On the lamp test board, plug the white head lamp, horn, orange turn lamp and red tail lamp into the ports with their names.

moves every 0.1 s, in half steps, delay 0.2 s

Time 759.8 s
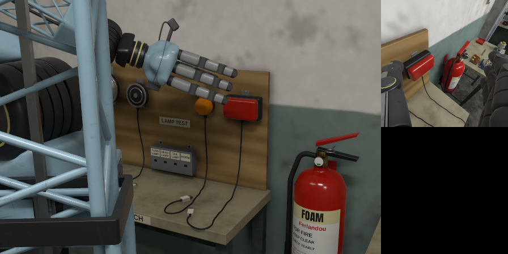C515 R513549524593536507511491401152t500408676i530590678m500590678r470590678e355466483

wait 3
R500502500e493506511
Re489510517
Re486512520
Re486514520
Re485514522
Re483516525
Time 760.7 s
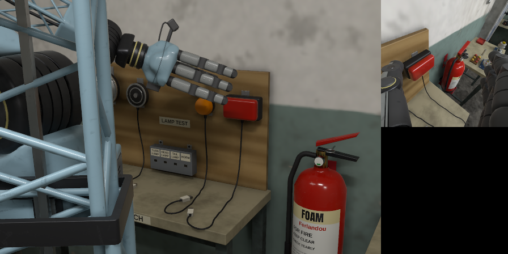C515 R513549524593535507511491401152t500408676i530590678m500590678r470590678e352469487

Re482518526
Re482522526
Re483522525
Re483522525
Re485522522
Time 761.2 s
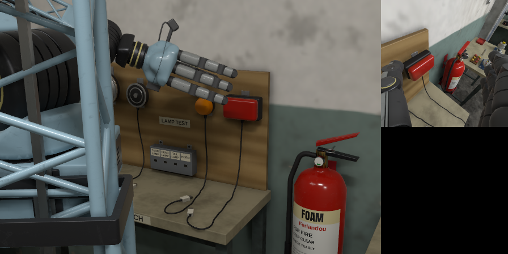C515 R513549524593535507511491401152t500408676i530590678m500590678r470590678e347474494

Re486522520
Re487520517
Re490518514
Re492514513
R502500499e493512511
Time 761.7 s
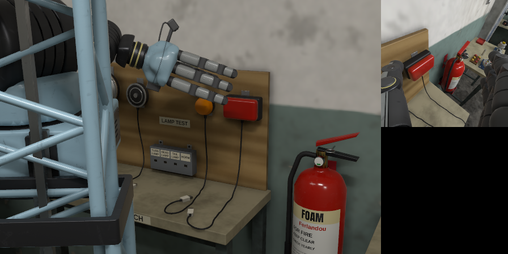C515 R513549524593535507511491401152t500408676i530590678m500590678r470590678e343481499

Re494510508
R500500500e496508506
Re496504506
R500498500e496504506
Re498504505
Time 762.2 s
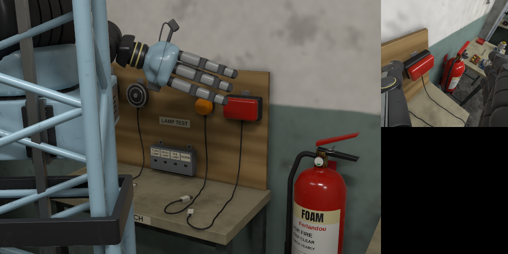C515 R513549524593535507511491401152t500408676i530590678m500590678r470590678e342484501

hold
Re501500502
hold
R502496499e501498502
hold
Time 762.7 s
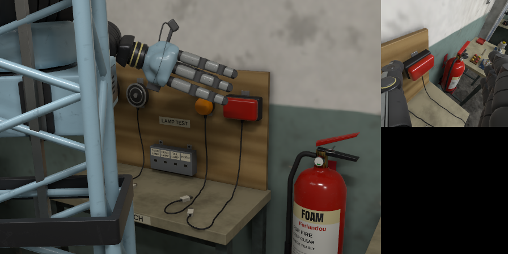C515 R513549524593536507511491401152t500408676i530590678m500590678r470590678e341485502

hold
hold
hold
Ri500502499r500502499
Ri500509496r500509496
Ri500517491r500517491
